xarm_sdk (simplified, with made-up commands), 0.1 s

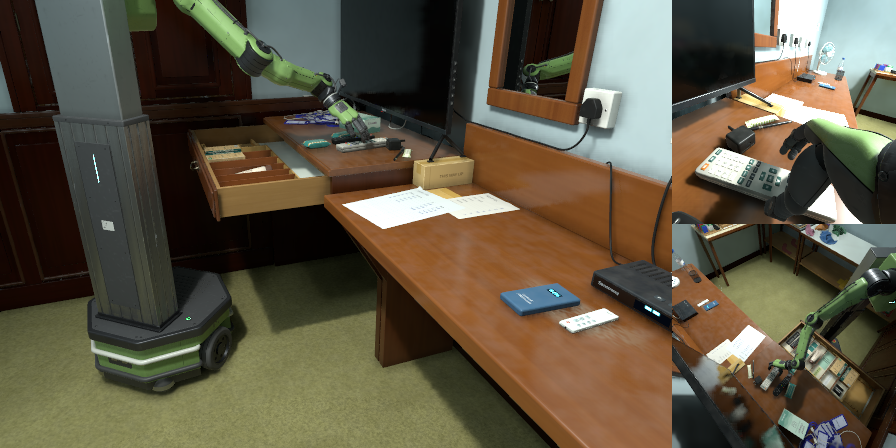R 360 -671 848, 32 -30 -90, -67 -74 0, 64, tips 15 7 125, 24 86 126, 7 86 125, -10 41 66. Base. Camera -1244 -1148 1226, 87 30 -39, 33 -94 0
arm.set_servo_cartesian([359.8, -671.3, 848.4, 179.7, -25.7, -42.3])
arm.set_gripper_position(567)
arm.move_thumb(14.9, 7.1, 124.6)
arm.move_index(24.2, 86.1, 125.5)
arm.move_middle(6.8, 86.3, 125.0)
arm.move_ring(-10.2, 40.7, 65.7)
base.move(0.0, 0.0, 0.0)

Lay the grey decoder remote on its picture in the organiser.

arm.set_servo_cartesian([361.1, -671.3, 834.6, 179.6, -21.2, -42.3])
arm.set_gripper_position(571)
arm.move_thumb(15.0, 7.2, 124.6)
arm.move_index(24.1, 86.3, 125.5)
arm.move_middle(6.8, 86.4, 125.0)
arm.move_ring(-10.2, 40.6, 65.8)
base.move(-0.2, 0.0, 0.0)
